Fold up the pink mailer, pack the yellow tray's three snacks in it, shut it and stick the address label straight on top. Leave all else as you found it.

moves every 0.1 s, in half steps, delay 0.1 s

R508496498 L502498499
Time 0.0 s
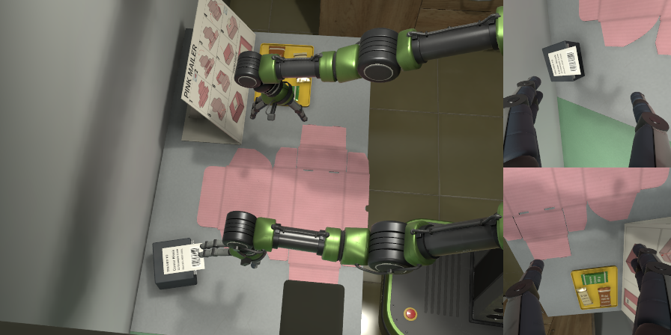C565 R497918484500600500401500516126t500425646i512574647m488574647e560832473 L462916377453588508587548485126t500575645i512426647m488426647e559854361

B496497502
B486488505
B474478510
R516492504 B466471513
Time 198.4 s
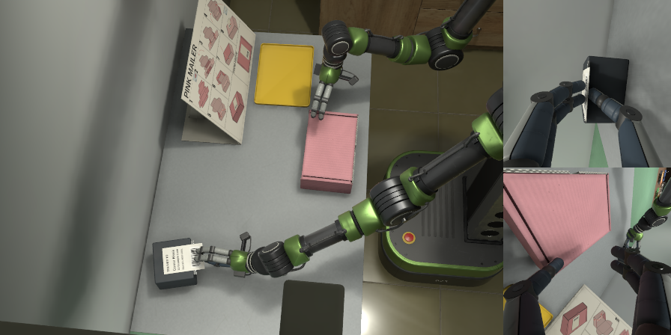C565 R528927491474566430480425437069t500456645i512543647m488543646e619908529 L440943386402509519509600498000t500508646i512490647m488492647e569886401

Lt500499500i500505500m500501500
Lt500496498i500502499m500504498
Lt500492496i500504498m500507497
Lt500488494i500506496m500510495
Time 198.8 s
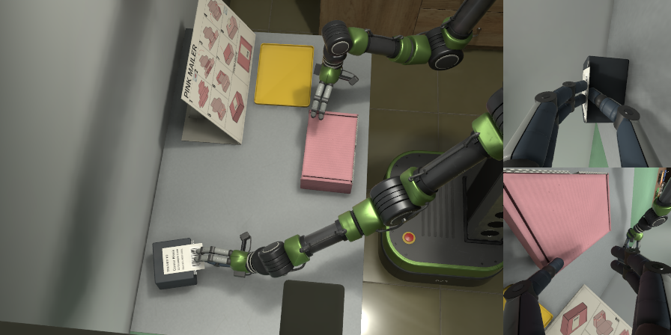C565 R527927491474566430480425437069t500456645i512543647m488543646e619908529 L440943386402509519509600498000t500507646i512492647m488493647e569886401

Li500507496
Li500508497
Lt500489495m500510496
hold
hold
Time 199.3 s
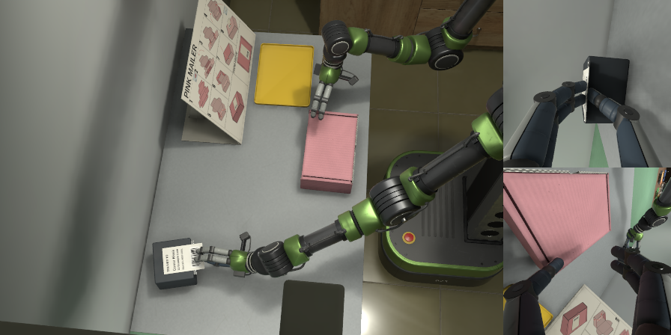C565 R527927491474566430480425437069t500456645i512543647m488543646e619908529 L440943386402509519509600498000t500506645i512493647m488493647e569886401

L506496501
hold
hold
hold
hold
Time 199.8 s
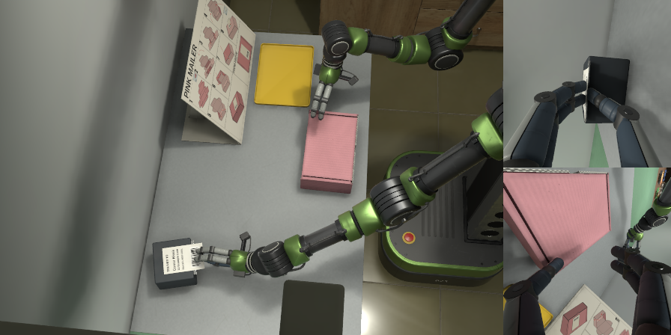C565 R527927491474566430480425437069t500456645i512543647m488543646e619908529 L440943386402509519509600498000t500506645i512492647m488493647e569886401

Rt500509500i500492500m500492500 L509484502
Rt500512500i500488500m500488500 L515466503
Rt500512500i500488500m500488500 L528444506
R502498501t500512500i500488500m500488500 L545428510
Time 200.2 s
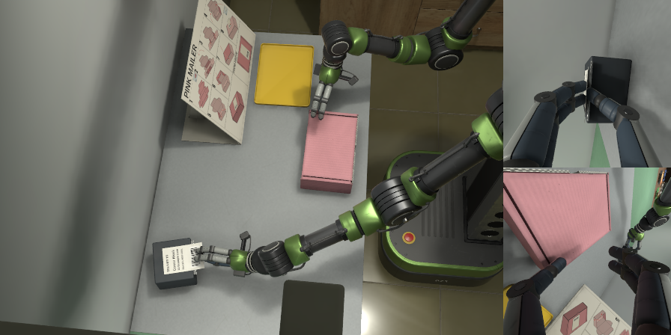C565 R527927491474566430480425437053t500465645i512535647m488535647e619908529 L441940386402509519509600498000t500505645i512492647m488493647e573890403

Rt500511500i500488500m500488500 L563420524500502500500
Rt500504499i500497499m500497499 L580424541500504498500
Rt500502500i500498500m500498500 L595438564499506496500
R501500504t500503500i500498500m500498500 L603452580499508494500
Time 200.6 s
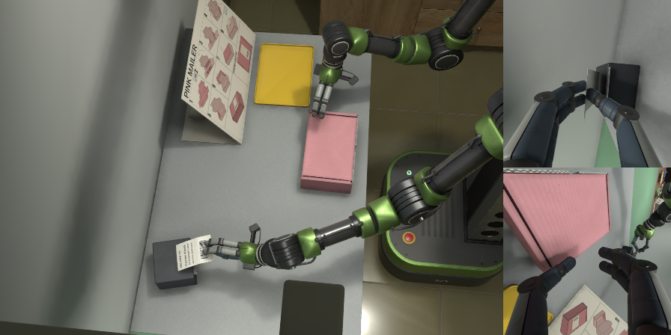C565 R527927491474566430480425437033t500475645i512525646m488525646e619908529 L451929390402511520510599498000t500505645i512492647m488493647e587900408

Rt500508498i500493499m500493499 L610464591501510494500
Rt500501500i500499500m500499500 L613468594501510494500
Rt500505499i500496499m500496499 L613474596501510494500
Rt500498501i500501501m500501501 L613478596501510494500
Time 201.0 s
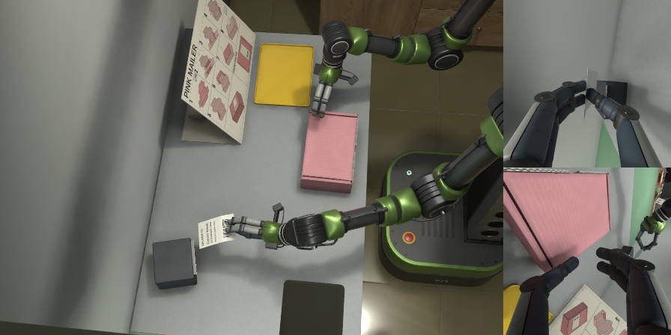C565 R527927491474566429480425437025t500479644i512522646m488521646e619908529 L468923404404515524515599497000t500505645i512492647m488493647e604907415

R500498502t500503500i500497500m500497500 L611482597500510492500
Rt500498501i500500501m500501501 L611486597500512492500
L614490598500512492500
Rm500501500 L614492598500512492500t500490495i500509496
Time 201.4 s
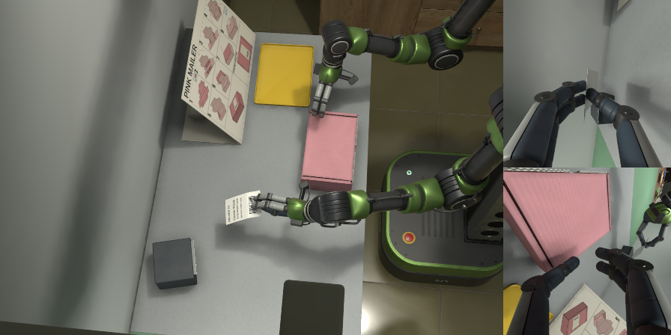C565 R527927491474566429480425437024t500480645i512520647m488520646e618908529 L486920419406519528519598496000t500505645i512492647m488493647e620910420

R502500500500498500500 L614492598500510492500
Rt500499500 L613490596500510492500
L613494594500510492500
R500498502 L613496594502512491500
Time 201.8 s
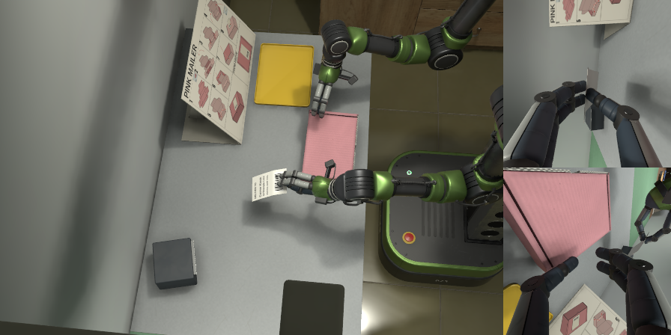C565 R527927491474566429480425437026t500478645i512521647m488521646e618908529 L504919435409524533524597495000t500505645i512492647m488493647e636911422

L613502594502512491500
L613504594500510492500
L613508594500510492500
L613508594500510492500
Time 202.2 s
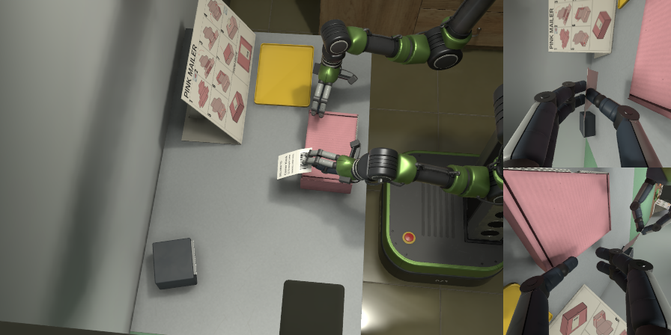C565 R527927491474566429480425437026t500478645i512521647m488521646e618908529 L522919450412528538528596494000t500505645i512492647m488493647e651908418

L612508593500510492500
L607508588500510492500
L579506564
hold
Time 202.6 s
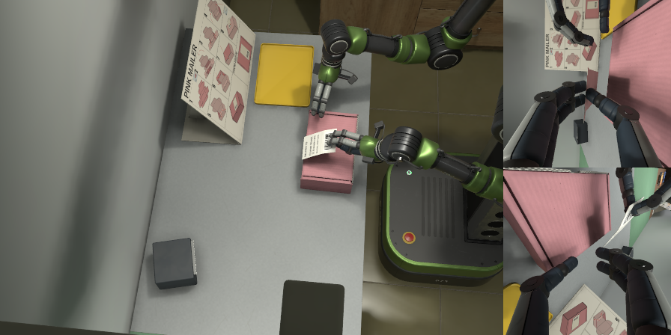C565 R527927491474566429480425437026t500478645i512521647m488521646e618908529 L540921465415533542532594492000t500505645i512492647m488493647e659905407

hold
L505500503
L502500501502502500500
hold
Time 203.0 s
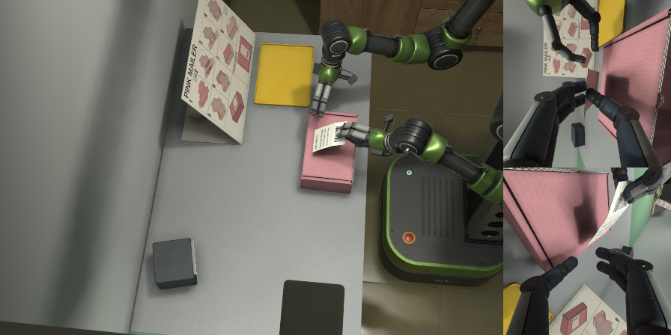C565 R527927491474566429480425437026t500478645i512521647m488521646e618908529 L543921468416533543533594492000t500505645i512492647m488493647e659905406

hold
hold
hold
hold
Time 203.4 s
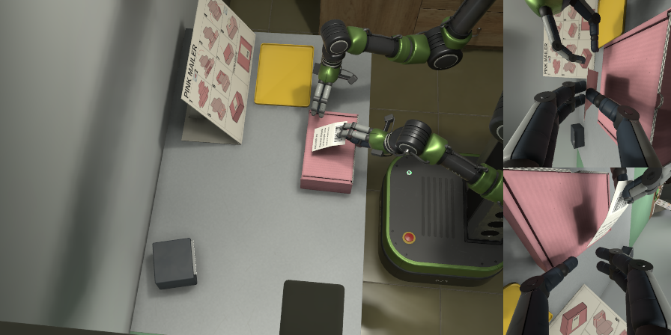C565 R527927491474566429480425437026t500478645i512521647m488521646e618908529 L543921468416533544533594493000t500505645i512492647m488493647e659905406

L500500500
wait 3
R499502478 L496512501
R494506456501500498500 L493526504
R487508437 L493536504
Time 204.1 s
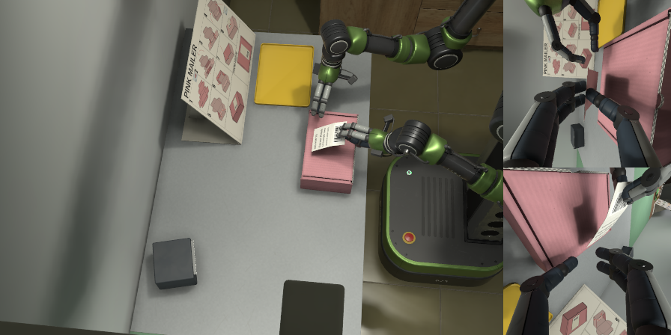C565 R527927490474566429480425437026t500478645i512521647m488521646e617908528 L543922468416533544533594493000t500505645i512492647m488493647e659905407

R486510431501500496500 L496540501
R486512431 L502536500
R490514431 L510534498
R490516432 L514530499
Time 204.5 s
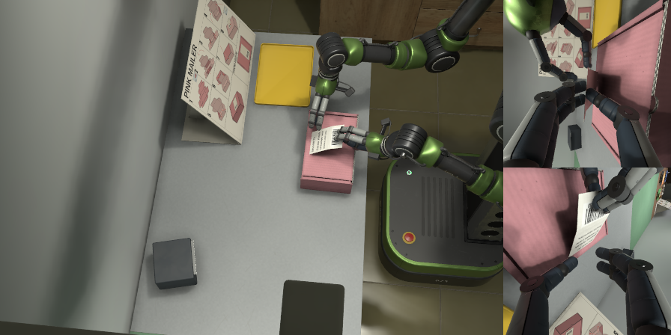C565 R525929480476567430479426436026t500478645i512521647m488521646e614907526 L542928468416533544533594493000t500505645i512492647m488493647e659905407

R493518436 L516530498
R497522453 L512520499
R500526475
R502528491
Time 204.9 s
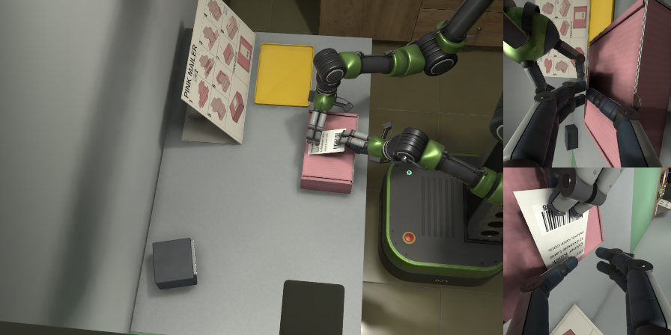C565 R523932469476567430479426437026t500478645i512521647m488521646e612906522 L544933468416533544533594493000t500505645i512492647m488493647e661904405

R504530499
R504530501
R506530501
R504526501 Lt500491496i500510495
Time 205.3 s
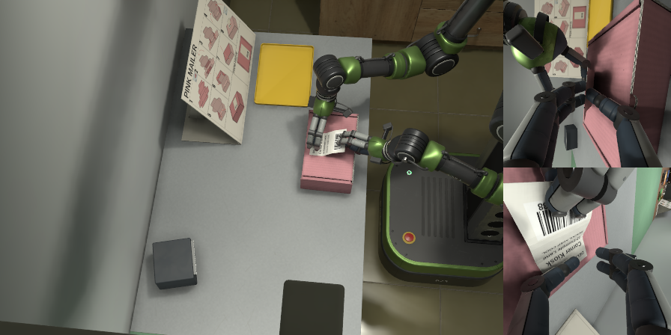C565 R523936469476567430479426437021t500483644i512521647m488521646e613906522 L544933468416533544533594493000t500506645i512492647m488494647e661904405

R504520499t500492503
Rt500488504
Rt500485505
Rt500483505
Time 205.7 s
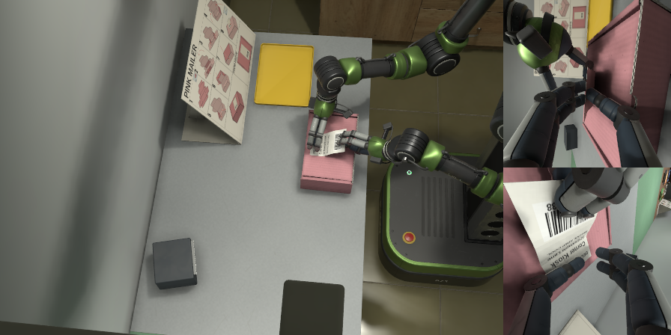C565 R523938469475567430479426436016t500487642i512521647m488521646e613906523 L544933468416533544533594493000t500506645i512492647m488494647e661904405

Rt500481506
Rt500479506 Lt500495498i500505498m500504498
Rt500477506 Lt500499500i500501500m500500501
Rt500475506 Lt500502500i500498500m500498500
Rt500474506 Lt500503500i500497500m500497500
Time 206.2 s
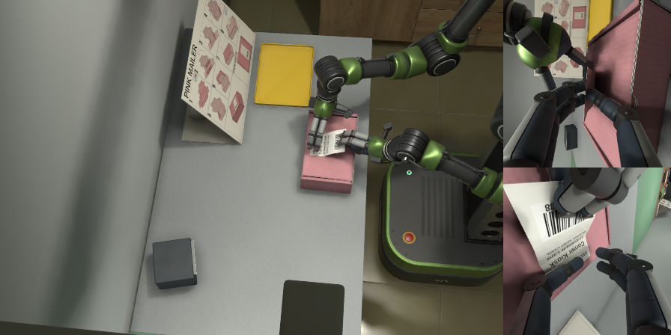C565 R523937469475567430479426436018t500486643i512521647m488521646e613906523 L544933468416533544533594493000t500507646i512491647m488493648e661904405

Rt500473506 Lt500504499i500496499m500496499
Rt500471505 Lt500509500i500492500m500492500
Rt500470505 Lt500511499m500491500
Rt500469504 Lt500511500
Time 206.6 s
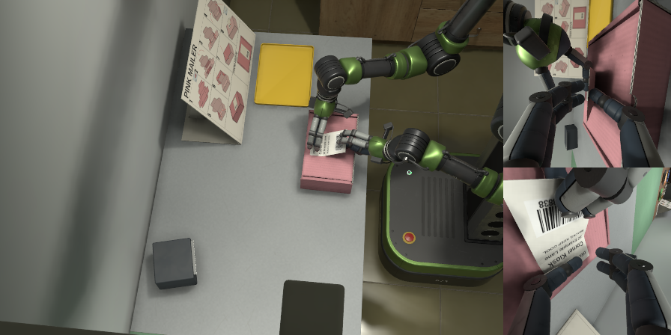C565 R523937469475567430480425437020t500484644i512521647m488521646e613906522 L544933468416533544533594493012t500515645i512485647m488486647e661904405

Rt500468504 Lt500508500
Rt500468504
Rt500467504 L504500499
Rt500466504 L512500499t500500499
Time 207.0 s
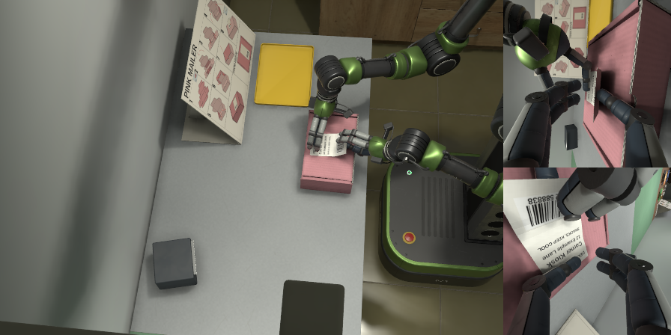C565 R523936469475566430480425437022t500482644i512521647m488521646e613906522 L544933468416533544533594493023t500523645i512483647m488483647e661904405

L522500497t500498500
Rt500465503 L526500496t500497500
Rt500464503 L535500494t500495500
Rt500463503 L548498493t500493498
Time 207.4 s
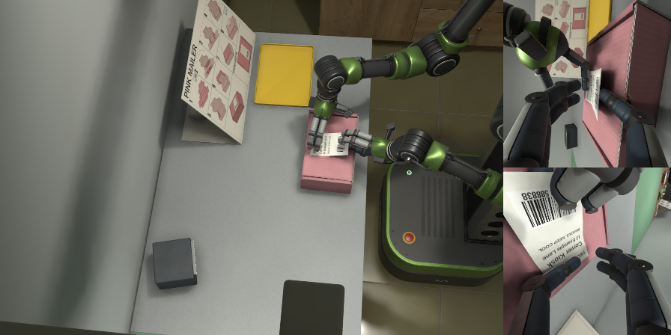C565 R523936469475567430479425437022t500482644i512521647m488521646e613906522 L546933468416532543533594493025t500525647i512483647m488483647e663903404

L550500492t500491497
L542498494t500490497
R498526500500500500500 Lt500490497
Lt500491497
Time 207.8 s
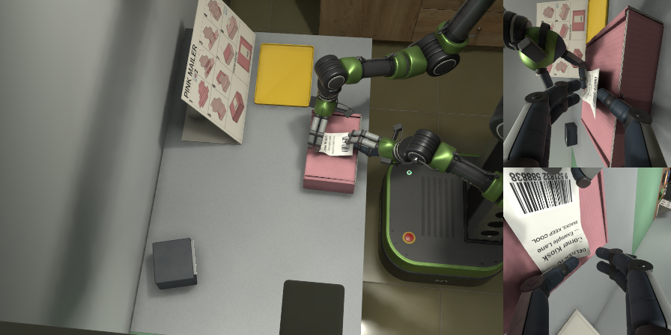C565 R524936469476567430479426436025t500479645i512521647m488521646e613906522 L551933467416532543532595493022t500522647i512483647m488483647e666900399

Lt500492496
Lt500492496
Lt500493496
Lt500493496
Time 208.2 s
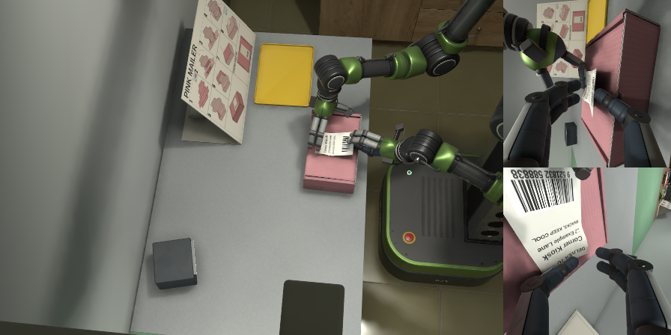C565 R524936469476567430479426436025t500479645i512521647m488521646e613906522 L552933467416532544532594493019t500519646i512483647m488483647e666900399

Lt500494496
hold
Lt500498499
Lt500504503
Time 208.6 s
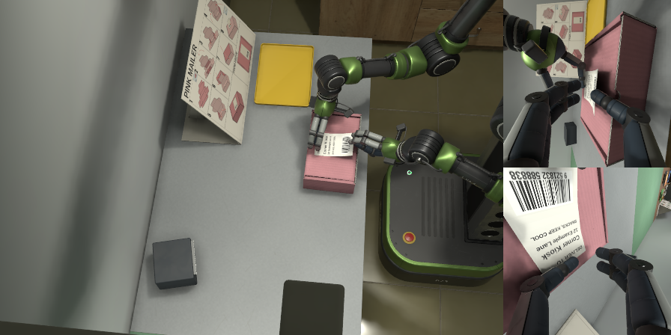C565 R524936469476567430480426436025t500479645i512521647m488521646e613906522 L554933467416533544533594493013t500513642i512483647m488483647e667900398

Lt500505503
hold
hold
L506504499
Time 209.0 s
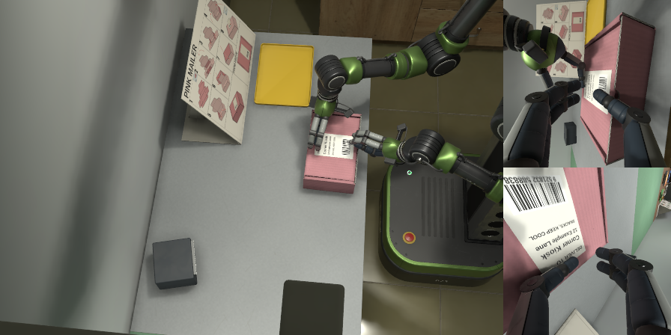C565 R524936469475567430480426436025t500479645i512521647m488521646e613906522 L554933467416533544533594493018t500518645i512483647m488483647e667900398

L518508496
L534516494499500494500
L543524492497500488500
L549532488496500482500
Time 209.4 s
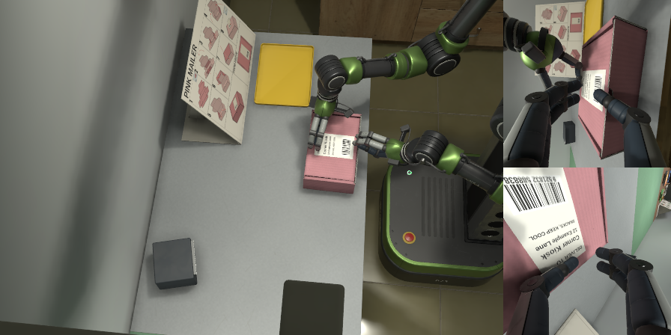C565 R524936469475567430480426436025t500479645i512521647m488521646e613906522 L558935466417535543535593492018t500518645i512483647m488483647e669898395

L549534488497500478500
L535526492
L518516496
hold
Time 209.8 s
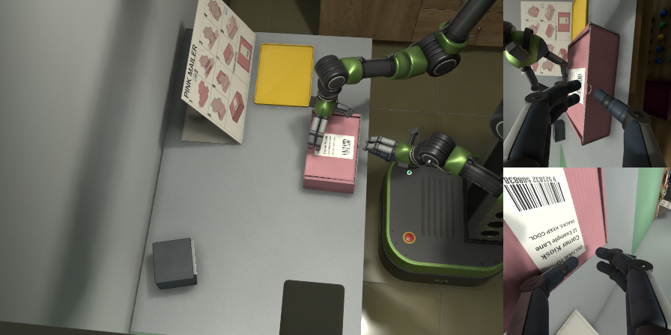C565 R524936469475567430480426436025t500479645i512521647m488521646e613906522 L565939464420543543543590491018t500518645i512483647m488483647e671895392

hold
L498502500500500498500
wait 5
L492504500
hold
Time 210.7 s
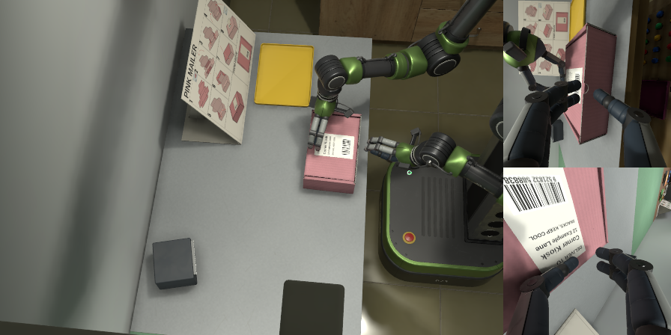C565 R524936469475567430480426436025t500479645i512521647m488521646e613906522 L565940464421543543544589491018t500518645i512483647m488483647e671896392

hold
L494502501
hold
hold
hold
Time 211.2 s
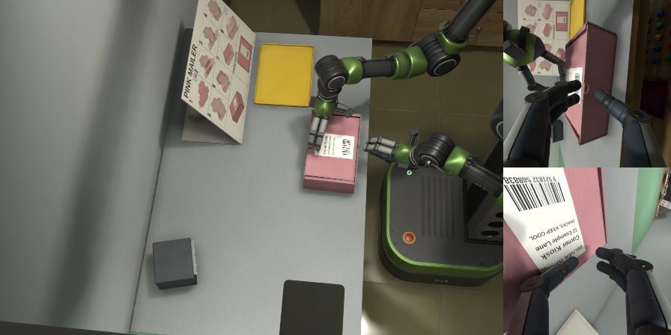C565 R524936469475567430480426436025t500479645i512521647m488521646e613906522 L564940464421543543544589491018t500518645i512483647m488483647e671896393

R500524500 L494536501
R502522500 L492566502
R504518499 L484570502
R506516501 L478548503
R516516500 L480522503
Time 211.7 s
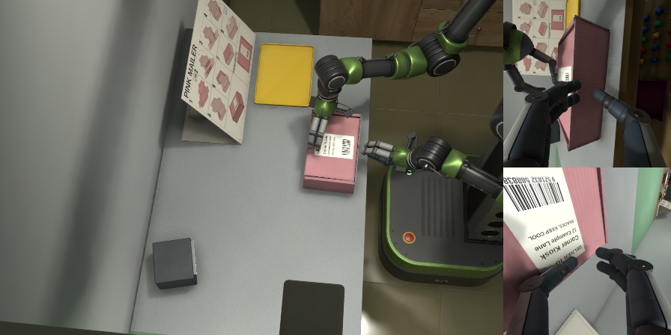C565 R524935469475567430480426436026t500477645i512521647m488521646e613906522 L564947464421543543544589491018t500518645i512483647m488483647e670897394

R529516499
R546518495t500470502
R566518493
R580520489t500472501
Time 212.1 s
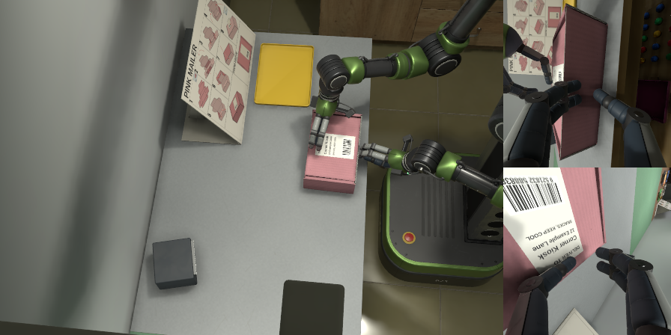C565 R525935468474566430481425436030t500474646i512521647m488521646e617907523 L562950464421544543544589491015t500518645i512483647m488488644e670897395

R587522487t500474501 Lm500490504
R595524484t500476501 Li500494502m500485506
R601526482t500478501 Li500489504m500480508
R604528479t500480501 Li500485507m500476510
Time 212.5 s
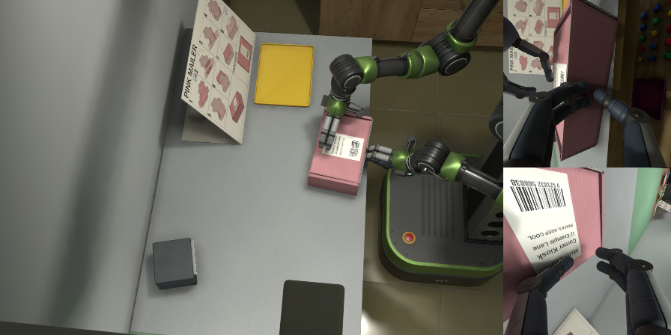C565 R533934468471566431484425436034t500470647i512521647m488521646e625909525 L565950463421544542544589491004t500518645i512495641m488498639e672895393

R492502500500500498500t500481501i500502500m500502500 L495500503500500500500i500480509m500472511
R442494514t500479502 Li500484506m500475508
Rt500480502 Lm500478505
Rt500486501 Li500502499m500502499
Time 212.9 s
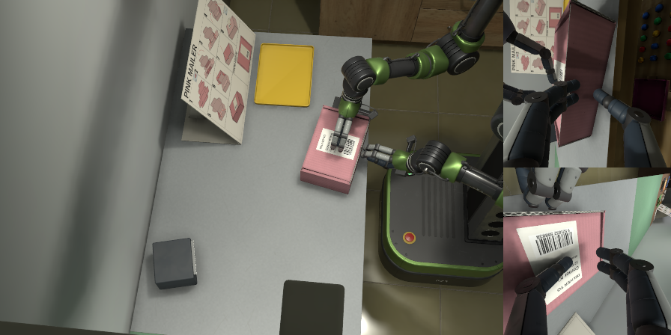C565 R535933467471566431485425435039t500466647i512522647m488523646e624909525 L565950463420543542544590491026t500518645i512477649m488472650e671896393

Rt500489500 Li500507497m500511497
Rt500492500 Lm500513497
Rt500494500 L498500500500504498500m500508498
Rt500496501 L487502499500510498500
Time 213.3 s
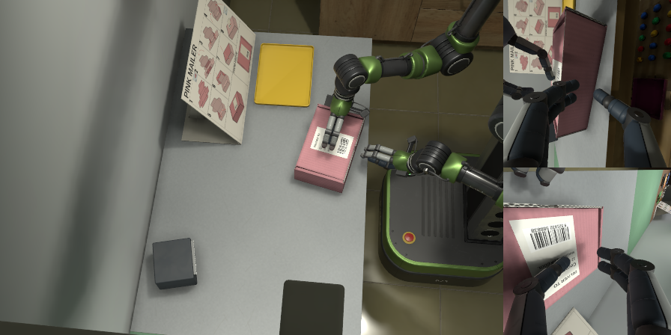C565 R534933468471566431484425435040t500466647i512523647m488523646e623909525 L565950463421544542544589491021t500518645i512481647m488479648e671896393

Rt500497501 L477502499500518500500
Rt500499501 L473502500500522500500
Rt500500501 L473500500500524500500
Rt500501500 L473498500502526500500
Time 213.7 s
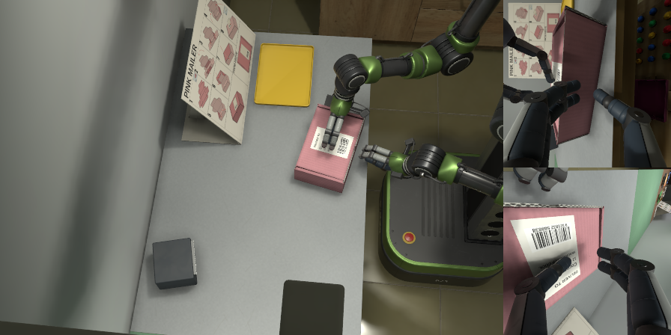C565 R534933468471566431484426435038t500468647i512523647m488523646e624909525 L561950463425544549544589486019t500518645i512482647m488482647e673898402

Rt500502499 L477498497502522500500
Rt500503499 L485500497
Rt500503499 L494500499
Rt500504499
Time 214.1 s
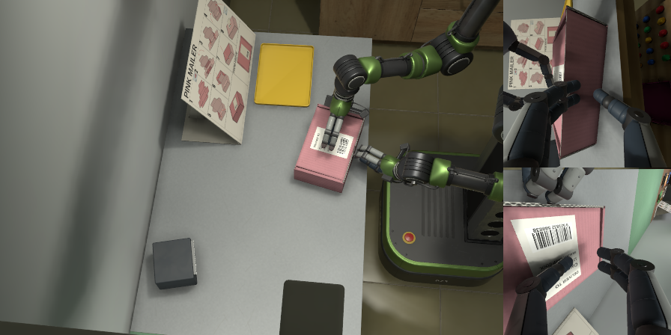C565 R533934468471566431484425435035t500471646i512523647m488523646e624909525 L558950463431544558542589483018t500518645i512482647m488483647e671900410

Rt500504499
Lm500499500
hold
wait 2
L504498501
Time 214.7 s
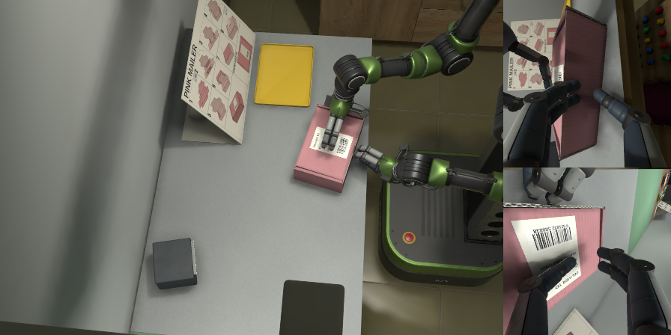C565 R533934468471566431484425435031t500475645i512523647m488523646e624909525 L558950463431544558542589482018t500518645i512482647m488483646e671900409

hold
hold
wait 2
R508500498
R518502496
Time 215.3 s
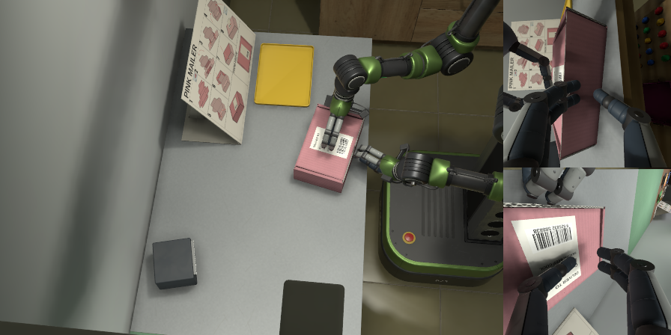C565 R533934468471566431484425435031t500475645i512523647m488523646e624909525 L558950463431544558542589482018t500518645i512482647m488483646e671900409

R525504492
R531504491
R531502491
R530502489
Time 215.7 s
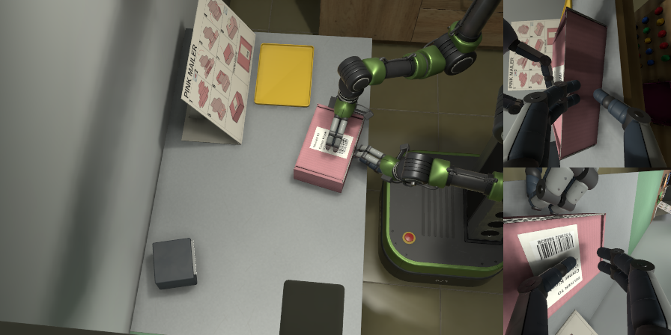C565 R537935467471566431484425435031t500475645i512523647m488523646e627910525 L558950463431544558542589482018t500518645i512482647m488483646e671900409

R530502489
R530504489
R533502490
R531504491
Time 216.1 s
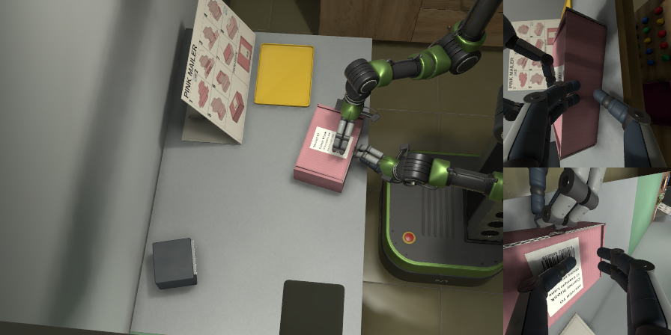C565 R542935465471566431484425435031t500475645i512523647m488523646e630910526 L558950463431544558542589482018t500518645i512482647m488483646e671900409

R525502494
hold
hold
hold
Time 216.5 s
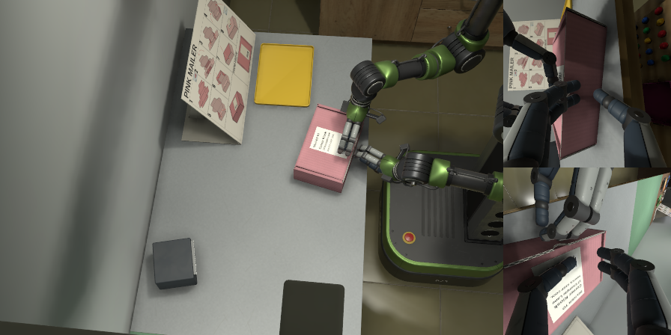C565 R545936464471566431484425435030t500475645i512523647m488523646e633910527 L558950463431544558542589482018t500518645i512482647m488483646e671900409

R502500500
hold
hold
R502506500
R502510500
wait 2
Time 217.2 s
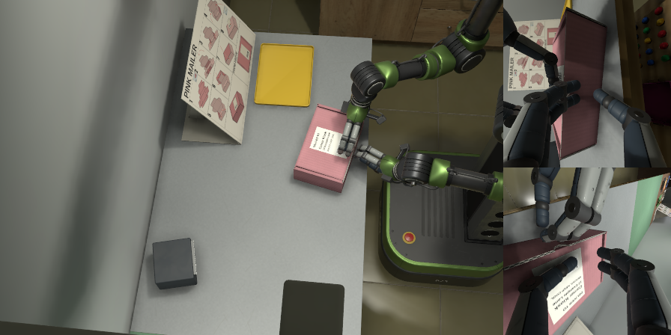C565 R545936464471566431484425435028t500478645i512523647m488523646e633910527 L558950463431544558542589482018t500518645i512482647m488483646e671900409

Rt500497501
hold
Rt500495502
Rt500494502i500502500m500501500 L502498500t500502500i500499500m500498500
R503486505498502500500t500483502i500510500m500510500 L509490487t500511500i500490500m500490500
R505460513498504500500t500472500i500518499m500518500 L519476469t500519500i500482500m500482500
R516444541492510502500t500469499 L527458459t500521500i500479500m500479500
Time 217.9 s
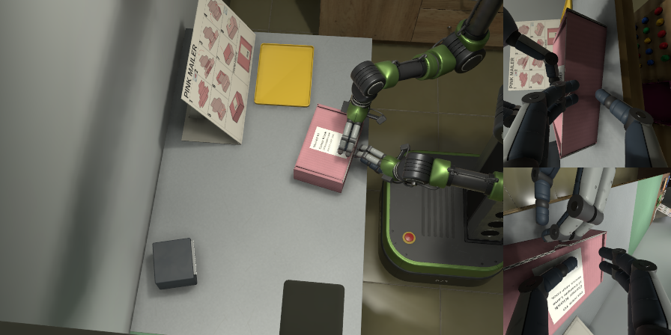C565 R545935464470566431484425436037t500474645i512528647m488528647e633910527 L559949462431544558542589482029t500524646i512478647m488478647e672900409

R529440577488520503500t500474498i500510500 L527444459
R540444608482528504500t500487498i500504500 L522432470m500491500
R546446623481532505500t500505501 L516426480
R548448626479534505500t500511501 L513422487
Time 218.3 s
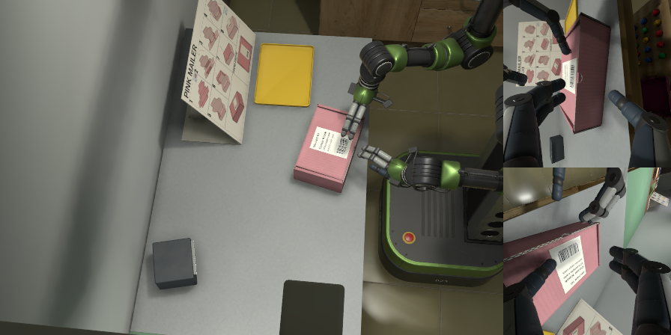C565 R550925479460560430477420444077t500446644i512541647m488541646e644911532 L563939455431544558542589482064t500541645i512460647m488460647e679896416

R547450627479534505500t500511501 L509420487
R547450627479534505500t500506500 L507420488
R546450625479534505500t500503500 L507420488
R537460596484526504500 L506438492
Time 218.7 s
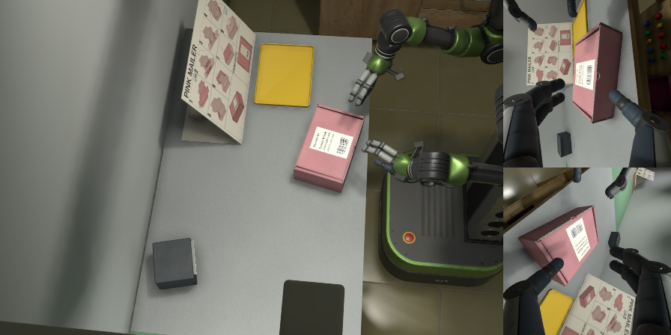C565 R557917499446550433470414460067t500457645i512541647m488541646e661909532 L564926453431544558542589482065t500542645i512460647m488459647e681896418

R522476558490516502500
L501486498
hold
hold
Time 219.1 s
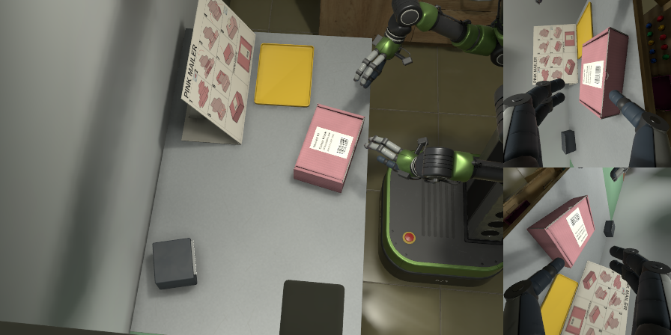C565 R560914507441547434469412466066t500457645i512541647m488541646e665908529 L565921453431544558542589482065t500542645i512460647m488459647e681896419

hold
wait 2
R500502500
R498502500
hold
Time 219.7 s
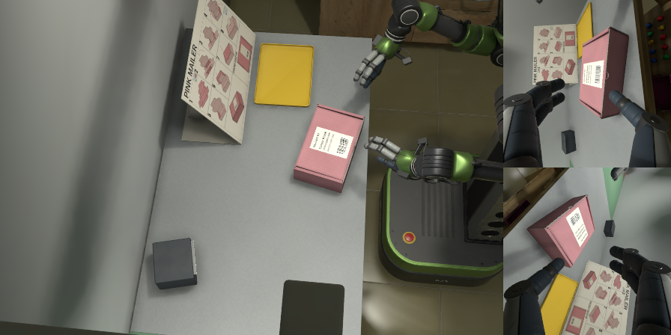C565 R560914507441547434468412465066t500457645i512541647m488541646e665908529 L565922453431544558542589482065t500542645i512460647m488459647e681896419

hold
hold
hold
hold
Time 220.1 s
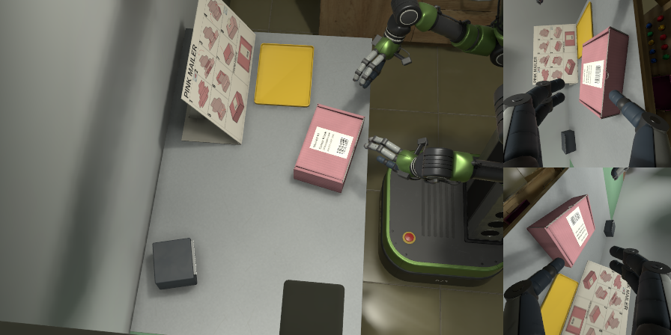C565 R559914507441547434468412465066t500457645i512541647m488541646e665908529 L565922453431544558542589482065t500542645i512460647m488459647e681896419

hold
hold
hold
hold
